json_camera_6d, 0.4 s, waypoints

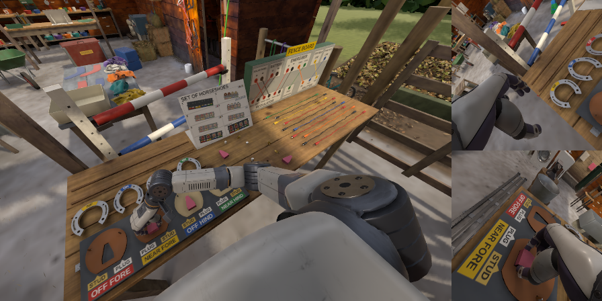R -278 295 569, 2 70 71, -82 41 -39, 19, tips 14 24 125, 14 69 125, 7 45 63, -10 43 56, -22 42 51. L -599 177 347, 0 66 75, 23 73 -64, 67, tips 15 -6 124, 24 -87 126, 6 -88 125, -10 -41 66, -22 -39 60. Base. Camera 1523, 0 -67 -75
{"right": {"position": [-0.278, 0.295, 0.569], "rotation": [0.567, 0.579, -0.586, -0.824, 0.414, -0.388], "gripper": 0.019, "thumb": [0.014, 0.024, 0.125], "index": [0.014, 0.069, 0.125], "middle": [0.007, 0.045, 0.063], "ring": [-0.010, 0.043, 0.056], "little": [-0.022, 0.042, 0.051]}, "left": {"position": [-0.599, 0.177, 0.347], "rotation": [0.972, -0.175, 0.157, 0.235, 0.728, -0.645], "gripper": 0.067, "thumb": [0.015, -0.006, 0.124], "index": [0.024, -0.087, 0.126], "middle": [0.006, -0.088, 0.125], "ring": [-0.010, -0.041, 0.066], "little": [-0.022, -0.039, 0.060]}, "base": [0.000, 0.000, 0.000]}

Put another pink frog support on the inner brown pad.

{"right": {"position": [-0.277, 0.298, 0.571], "rotation": [0.568, 0.609, -0.554, -0.823, 0.413, -0.390], "gripper": 0.003, "thumb": [0.015, 0.036, 0.122], "index": [0.016, 0.058, 0.122], "middle": [0.007, 0.045, 0.063], "ring": [-0.010, 0.043, 0.056], "little": [-0.021, 0.041, 0.052]}, "left": {"position": [-0.599, 0.177, 0.347], "rotation": [0.972, -0.174, 0.157, 0.235, 0.728, -0.644], "gripper": 0.067, "thumb": [0.015, -0.006, 0.124], "index": [0.024, -0.087, 0.126], "middle": [0.006, -0.088, 0.125], "ring": [-0.010, -0.041, 0.066], "little": [-0.021, -0.039, 0.059]}, "base": [0.000, 0.000, 0.000]}
